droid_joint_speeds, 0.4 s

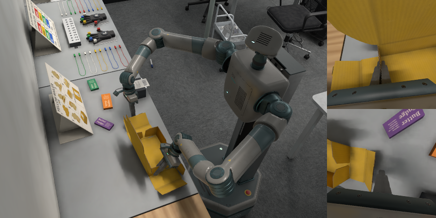R joints 79 53 -94 96 -85 68 -145, 603 -290 31, -2 28 -96, 8 -96 -28, 0. L joints 85 29 -115 119 38 -76 107, 609 115 19, 55 2 -84, 4 -100 0, 3. Torso joints 720. Base. Camera 916 844 1427, -27 -60 -75, -93 37 4

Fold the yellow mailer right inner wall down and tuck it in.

[-0.16, -0.06, 0.11, -0.02, 0.17, -0.19, -0.08, 1.00, 0.00, 0.00, 0.00, 0.00, 0.00, 0.00, 0.00, 0.97, 0.000, 0.000, 0.000, -0.002]
